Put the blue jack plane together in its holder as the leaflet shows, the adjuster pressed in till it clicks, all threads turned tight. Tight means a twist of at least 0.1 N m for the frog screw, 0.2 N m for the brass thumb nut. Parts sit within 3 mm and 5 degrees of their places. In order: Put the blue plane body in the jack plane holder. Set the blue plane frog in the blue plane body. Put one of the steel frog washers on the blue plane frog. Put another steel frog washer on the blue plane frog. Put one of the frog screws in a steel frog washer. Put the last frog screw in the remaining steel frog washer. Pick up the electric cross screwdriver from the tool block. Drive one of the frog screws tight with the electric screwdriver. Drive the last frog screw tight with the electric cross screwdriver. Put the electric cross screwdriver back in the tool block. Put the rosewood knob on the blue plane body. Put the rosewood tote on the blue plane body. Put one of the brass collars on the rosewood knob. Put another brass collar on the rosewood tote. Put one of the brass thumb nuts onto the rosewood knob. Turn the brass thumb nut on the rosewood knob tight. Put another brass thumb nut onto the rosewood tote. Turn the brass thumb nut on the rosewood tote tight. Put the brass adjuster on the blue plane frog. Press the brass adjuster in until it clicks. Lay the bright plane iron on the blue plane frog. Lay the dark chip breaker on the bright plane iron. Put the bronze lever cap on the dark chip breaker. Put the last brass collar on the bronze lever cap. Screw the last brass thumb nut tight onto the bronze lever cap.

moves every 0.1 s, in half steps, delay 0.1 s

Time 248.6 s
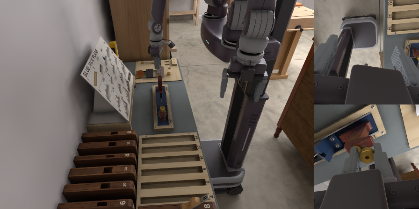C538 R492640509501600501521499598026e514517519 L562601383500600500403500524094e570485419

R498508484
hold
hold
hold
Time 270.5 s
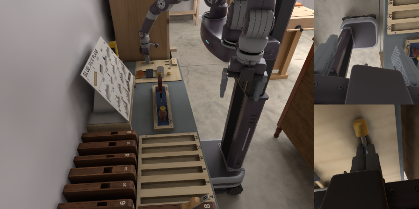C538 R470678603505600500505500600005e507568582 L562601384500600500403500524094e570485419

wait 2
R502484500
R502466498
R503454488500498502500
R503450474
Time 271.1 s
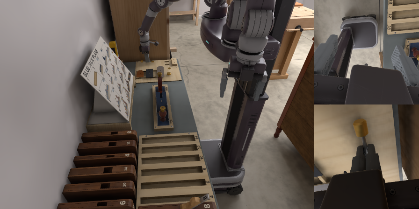C538 R470673602504600500504500600005e506560582 L562601384500600500403500524094e570485419

R504434463498494502500
R506420459498490502500
R508414459498490502500
R508412459498490502500
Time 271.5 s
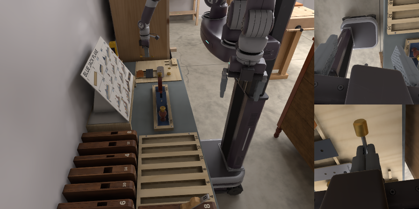C538 R471659595502600500499500600005e506547579 L562601384500600500403500524094e570485419

R508410459498490502500
R508410459498488502500
R510410459500488500500
R510412459500490498500
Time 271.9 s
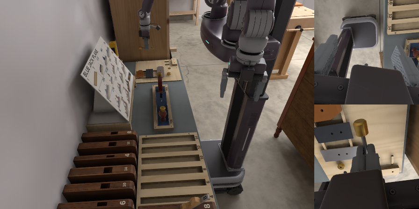C538 R472637585499600501490499599005e510522570 L562601384500600500403500524094e570485419

R510420459498492498500
R508432463498494498500
R507448471
R506464479498498500500
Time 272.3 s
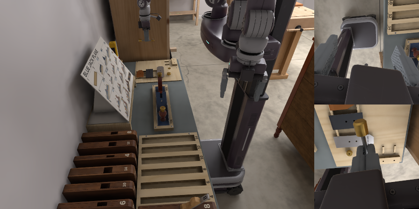C538 R474623578500600500486500599005e515512565 L562601384500600500403500524094e570485419

R503480492
hold
R500498500
hold
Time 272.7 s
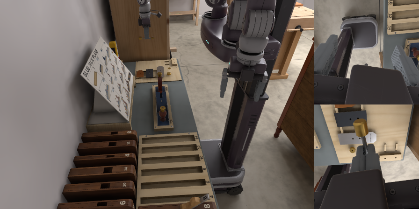C538 R474620576500600500485500599005e517508563 L562601384500600500403500524094e570485419

hold
hold
B501503500
B505511500
B511523499
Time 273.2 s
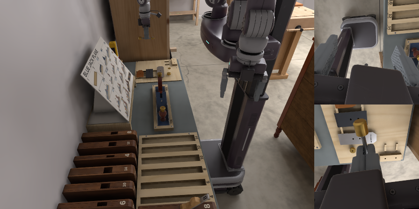C538 R474620575500600499485501599005e516508561 L562601383500600500403500524094e569485417

B516534499
B520543499
B523551499
B524555499
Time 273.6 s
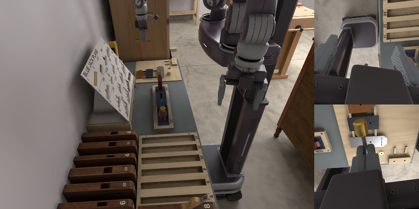C538 R469620562499600499485501599005e511508548 L556601370499600500403500524094e564485404

B525556499
B524552499
R503500506500500500500 B522548499
B519542499
